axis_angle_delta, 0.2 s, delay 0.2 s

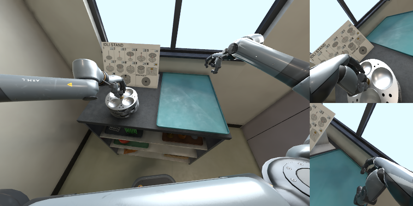R 674 -404 179, -1 17 -99, 100 6 0, 22, tips 17 20 107, 26 73 109, 6 43 74, -13 40 67. L 546 146 147, 0 0 -100, -92 40 0, 23, tips 17 -27 123, 25 -66 124, 6 -67 124, -13 -42 57. Base. Head -5 50. Camera 125 -6 545, 64 -6 -77, -9 -100 0

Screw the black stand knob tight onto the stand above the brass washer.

right position: 0.1 -0.1 -0.1; rotation: 0.26 0.95 -0.20 0.1; gripper: 2.2; thumb: 0.0 0.0 0.0; index: 0.0 0.0 0.0; middle: 0.0 0.0 0.0; ring: 0.0 0.0 0.0
left position: 0.3 -0.2 -0.2; rotation: -0.01 -0.01 -1.00 30.5; gripper: 0.9; thumb: 0.2 -1.8 -0.5; index: -0.1 0.8 -0.2; middle: 0.0 0.7 -0.2; ring: 0.0 0.0 0.0
base: 0.0 0.0 0.0
